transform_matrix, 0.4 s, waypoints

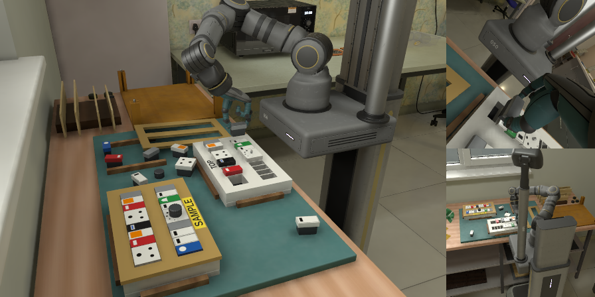R 326 88 912, 0 1 -100, -100 3 0, 24, tips 13 14 104, 13 64 105, 5 38 53. Base. Camera 681 949 1321, -30 -83 -46, -94 34 0
matrix: -0.030 -1.000 -0.001 0.326 -1.000 0.030 0.008 0.088 -0.008 0.001 -1.000 0.912; gripper: 0.024; thumb: 0.013 0.014 0.104; index: 0.013 0.064 0.105; middle: 0.005 0.038 0.053
base: 0.000 0.000 0.000

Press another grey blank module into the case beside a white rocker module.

matrix: 0.005 -1.000 0.002 0.325 -1.000 -0.005 0.005 0.080 -0.005 -0.002 -1.000 0.903; gripper: 0.009; thumb: 0.014 0.029 0.101; index: 0.015 0.049 0.102; middle: 0.005 0.038 0.052
